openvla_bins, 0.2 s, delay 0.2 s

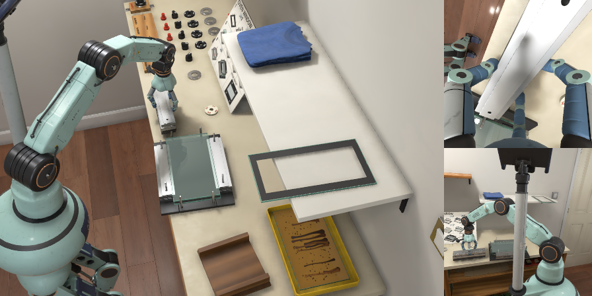R -225 -178 2121, -4 69 73, 97 -15 19, 71, tips 0 -41 149, 37 26 148, -36 26 148. Base. Camera 1491, -3 -68 -73

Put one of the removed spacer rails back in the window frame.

128 123 122 128 128 128 101 128 128 128 128 128 128 128 128 128 128 128 128
